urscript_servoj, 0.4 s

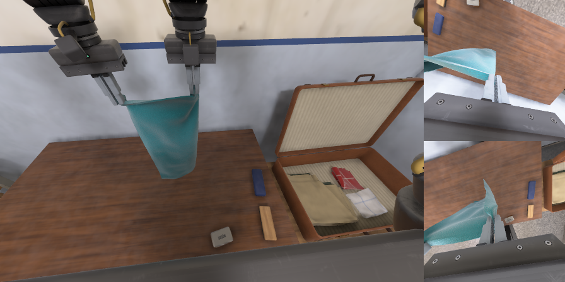R joints 144 -7 -126 80 -53 60 2, 504 5 639, 0 3 -100, -3 -100 -3, 5. L joints 147 23 -123 104 -70 48 -9, 470 203 639, 0 -3 -100, -11 99 -3, 4. Torso joints 807. Base. Head -6 49. Camera 126 -7 841, 66 -7 -75, -10 -100 0
servoj([2.5155, -0.1197, -2.2007, 1.3978, -0.9296, 1.0460, 0.0355]) # right
rq_move(244) # right
servoj([2.5570, 0.4042, -2.1385, 1.8085, -1.2261, 0.8461, -0.1624]) # left
rq_move(247) # left
set_torso([0.807])
set_base([0.000, 0.000, 0.0000])
set_head([-0.0994, 0.8513])

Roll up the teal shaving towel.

servoj([2.5168, -0.1229, -2.2102, 1.3972, -0.9312, 1.0488, 0.0259]) # right
rq_move(252) # right
servoj([2.5559, 0.3977, -2.1442, 1.8035, -1.2330, 0.8448, -0.1619]) # left
rq_move(253) # left
set_base([0.000, 0.000, -0.0007])
